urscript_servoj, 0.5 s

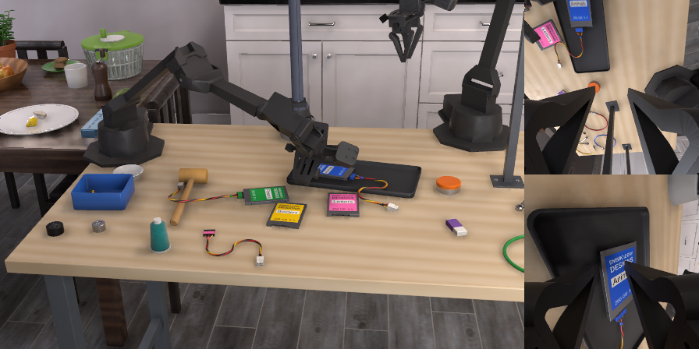R joints 53 53 52 38 90 -17, 276 25 826, -61 21 -76, -67 36 65, 30. L joints 61 -15 96 -7 99 121, 215 241 1078, 11 6 -99, -87 48 -6, 38. Camera 1751 -107 1534, -90 0 -44, 2 100 -4
servoj([0.9241, 0.9335, 0.9000, 0.6668, 1.5682, -0.2904]) # right
rq_move(139) # right
servoj([1.0668, -0.2615, 1.6746, -0.1258, 1.7316, 2.1131]) # left
rq_move(109) # left

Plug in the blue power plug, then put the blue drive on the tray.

servoj([0.9094, 0.9382, 0.8892, 0.6635, 1.5815, -0.2958]) # right
rq_move(98) # left
